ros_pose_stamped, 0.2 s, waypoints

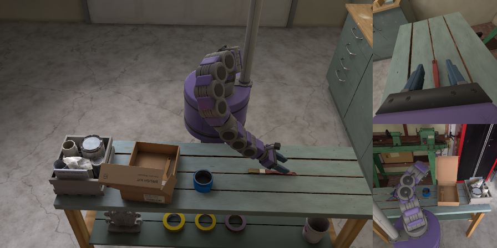R 413 299 69, 4 83 -56, 100 -5 0, 55. Base. Camera 1392 -114 1288, -71 -2 -70, -3 100 0
pose: {position: {x: 0.4128, y: 0.2993, z: 0.0688}, orientation: {x: -0.638, y: -0.610, z: -0.341, w: 0.323}}
gripper: {position: 0.0547}
base: {forward: 0.0000, left: 0.0000, turn_left: 0.000}

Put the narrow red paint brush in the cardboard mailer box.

pose: {position: {x: 0.4136, y: 0.3064, z: 0.0472}, orientation: {x: -0.640, y: -0.610, z: -0.342, w: 0.319}}
base: {forward: 0.0000, left: -0.0002, turn_left: 0.000}
